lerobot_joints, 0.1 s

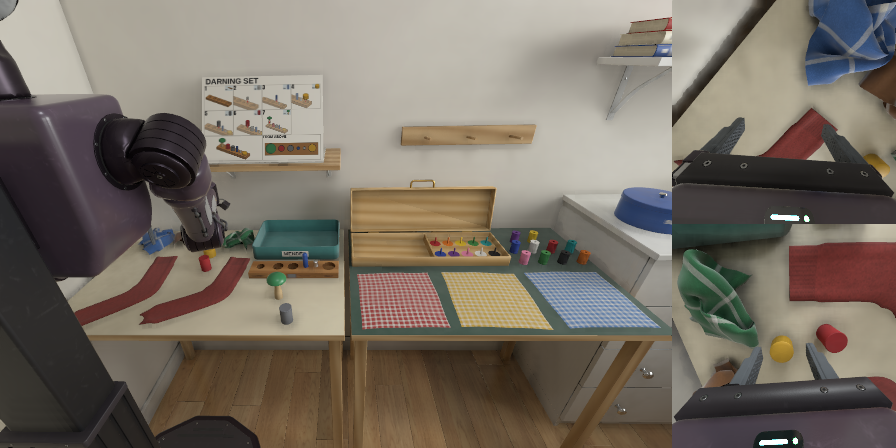R joints 29 -11 -17 61 -22 -93 133, 554 -10 880, -1 0 -100, -100 0 1, 61. L joints 11 -4 15 89 -38 -101 66, 495 249 883, 0 0 -100, 67 -74 0, 110. Torso joints 844. Base. Camera -435 -520 1482, 88 3 -48, 2 -100 -2
{"right_j1.pos": 29.1, "right_j2.pos": -11.1, "right_j3.pos": -17.4, "right_j4.pos": 61.0, "right_j5.pos": -22.3, "right_j6.pos": -92.6, "right_j7.pos": 132.7, "right_grip.pos": 56, "left_j1.pos": 11.3, "left_j2.pos": -4.3, "left_j3.pos": 14.9, "left_j4.pos": 89.1, "left_j5.pos": -38.1, "left_j6.pos": -101.1, "left_j7.pos": 66.0, "left_grip.pos": 100, "t1.pos": 844.1, "forward.pos": 0.0, "left.pos": 0.0, "turn_left.pos": 0.0}

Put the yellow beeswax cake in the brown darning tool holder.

{"right_j1.pos": 31.9, "right_j2.pos": -11.6, "right_j3.pos": -19.9, "right_j4.pos": 54.9, "right_j5.pos": -25.1, "right_j6.pos": -88.6, "right_j7.pos": 138.4, "right_grip.pos": 56, "left_j1.pos": 11.3, "left_j2.pos": -4.3, "left_j3.pos": 14.8, "left_j4.pos": 89.1, "left_j5.pos": -38.1, "left_j6.pos": -101.0, "left_j7.pos": 66.0, "left_grip.pos": 100, "t1.pos": 844.6, "forward.pos": 0.0, "left.pos": 0.0, "turn_left.pos": 0.0}
